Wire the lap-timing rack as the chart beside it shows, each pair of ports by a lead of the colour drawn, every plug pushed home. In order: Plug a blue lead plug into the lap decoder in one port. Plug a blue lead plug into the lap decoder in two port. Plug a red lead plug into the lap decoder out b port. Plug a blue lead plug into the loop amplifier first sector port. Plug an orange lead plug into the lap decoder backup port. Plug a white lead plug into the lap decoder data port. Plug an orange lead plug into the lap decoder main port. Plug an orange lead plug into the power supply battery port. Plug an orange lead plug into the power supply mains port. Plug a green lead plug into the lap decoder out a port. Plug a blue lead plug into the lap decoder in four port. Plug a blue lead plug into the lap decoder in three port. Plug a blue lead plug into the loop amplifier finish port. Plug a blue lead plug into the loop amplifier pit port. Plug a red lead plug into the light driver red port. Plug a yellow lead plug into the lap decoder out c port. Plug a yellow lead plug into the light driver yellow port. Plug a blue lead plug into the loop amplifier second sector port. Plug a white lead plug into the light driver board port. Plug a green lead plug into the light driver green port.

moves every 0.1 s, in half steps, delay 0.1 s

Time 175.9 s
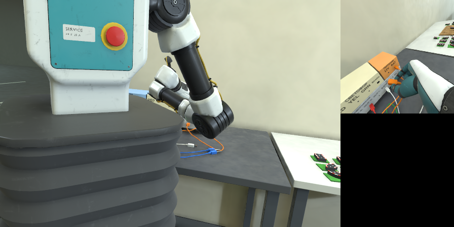C513 R516549529488561578599500515003t517534624i515560625m507545562r490543556l478542551e532546419

hold
hold
hold
hold
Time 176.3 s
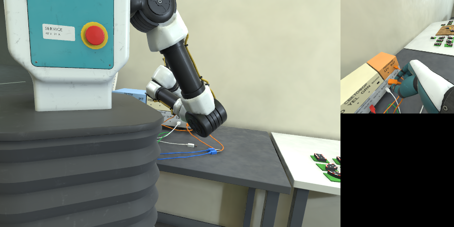C513 R517549529491561579599500512003t517534624i515560625m507545562r490543556l478542551e529545419

hold
hold
hold
hold
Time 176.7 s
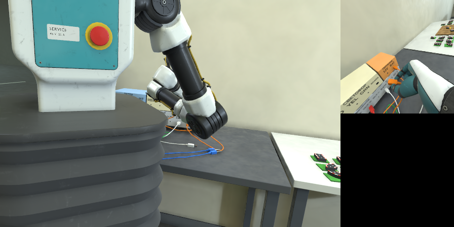C513 R517549528490561579599500512003t517534624i515560625m507545562r490543556l478542551e527546419

Rt499512496
hold
hold
R507500499496520498500
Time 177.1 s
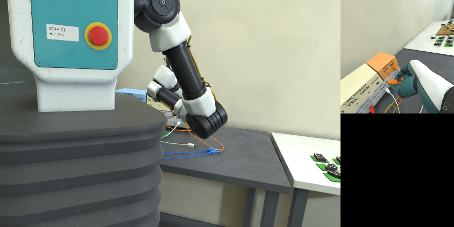C513 R517549529490561579599500512003t516534624i515560625m507545562r490543556l478542551e527546419

R518506501494540499500
R519510503491548500500t500513496i503485495m500500501
R520512506491548500500t500516495i503483494
R520516513490548502500t500514495i503485494
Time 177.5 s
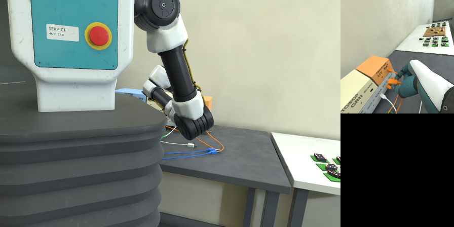C513 R521551529508564576599500490003t516534624i516560625m507545562r490543556l478542551e517550425

R520522522486546504500t500512496i502487495
R519530540481534506500t500514495i502486495
R519538558477518508500t500513496i501488496
R521546570479508509500t501516495i502485495
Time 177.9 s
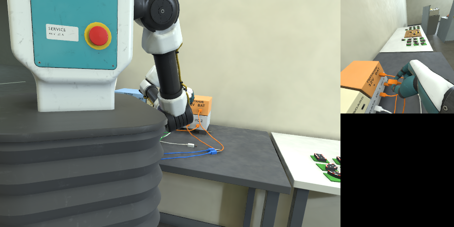C513 R526556533528571564592500460004t516533624i516559625m507545563r490543556l478542551e504548439

R521546570482502508500t501518494i503482494
R513528543488500505500t502521492i504480492
R504506514t502523491i504477490
Rt502526489i503475488
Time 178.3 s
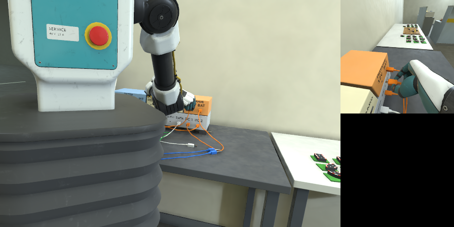C513 R530566546526581553590500456003t516534624i517560626m507545563r490543556l478542551e499540453

Rt502518494i502482493m500500499
Rt501512496i501488496
hold
R500498500497502501500
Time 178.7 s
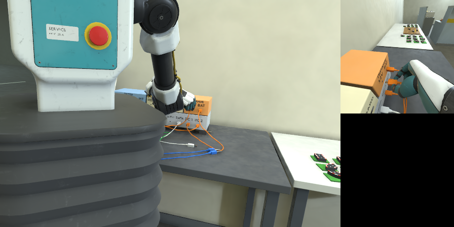C513 R530566546526581553590500457003t516534624i518559625m507545562r490543556l478542551e499540453

R503500506490508506500
R506502510484514509500
R503498511487512507500
R501498507494504503500t502513496m500500501
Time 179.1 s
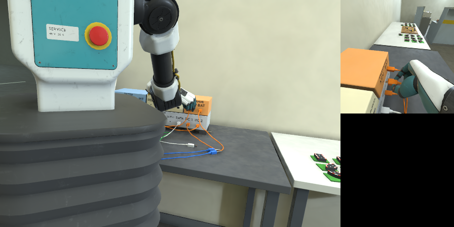C513 R531567548525585546588500452004t516533624i516560625m507545562r490543556l478542551e497536458

R502496505
R503494504500502500500
R499494506500508500500
R498496508500512500500t502514496i502487495
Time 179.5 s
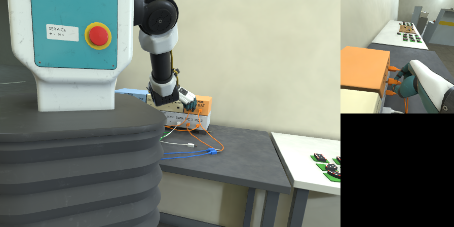C513 R532567549525587543586500450004t516533624i516560625m507545563r490543556l478542551e495533461

Rt503517495i503484494
Rt504519493i504481492
Rt504521492i504478491
Rt504523491i503475489
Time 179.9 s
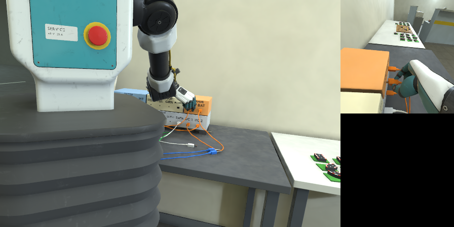C513 R532567550527587541583500445003t515535624i517560625m507545563r490543556l478542551e493530464

R498496504t505525489i502472487
Rt506527488i502470485
R495496504t507528487i503469484
R495496504
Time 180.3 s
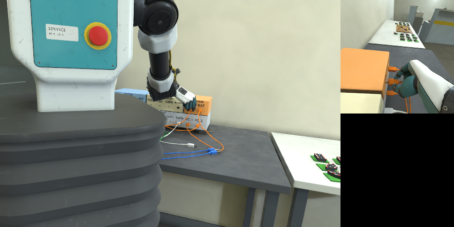C513 R532567550527587541583500445002t514536623i518560625m507545563r490543556l478542551e493530464

R495496509t508528487
R498496512
R499496515503500499500
R501498519
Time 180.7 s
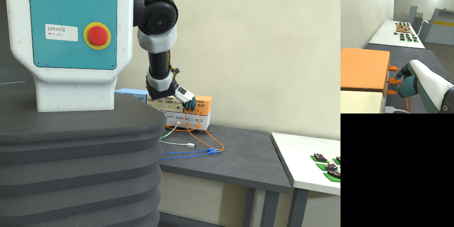C513 R531567550527587541583500445002t515536624i516560625m507545563r490543556l478542551e492528466

R502500522i506470485
R502502517
R501498512t502529487i506469485
hold
